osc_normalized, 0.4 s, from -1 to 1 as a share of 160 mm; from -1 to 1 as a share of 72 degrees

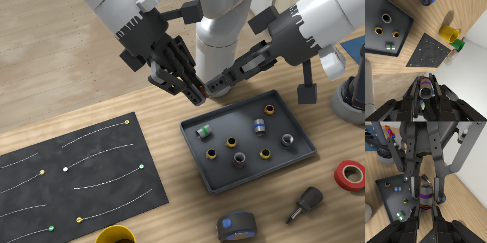R 254 -306 221, 11 74 -66, 92 17 34, 21. L 237 -261 245, 37 -65 -66, 83 -9 55, 32. Camera 568 -180 664, -48 -22 -85, -40 92 -2

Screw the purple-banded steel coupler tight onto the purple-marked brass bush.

[0.000, 0.000, 0.000, 0.000, 0.000, 0.000, 1.00, 0.000, 0.000, 0.000, -0.002, 0.001, 0.005, 1.00]
